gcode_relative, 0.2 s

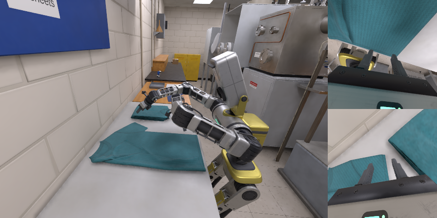R 624 -333 994, 56 -33 -76, -50 -87 0, 52. L 284 -118 992, -30 -4 -95, 14 -99 0, 51. Base. Camera 383 753 1501, 4 -91 -41, -100 -6 4

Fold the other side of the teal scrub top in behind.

T1 G91 G1 X19.2 Y0.3 Z-24.4 A-1.2 B-1.5 C-1.2 S48.7
T2 G91 G1 X-21.6 Y-17.0 Z-18.9 A0.0 B3.2 C2.2 S51.2
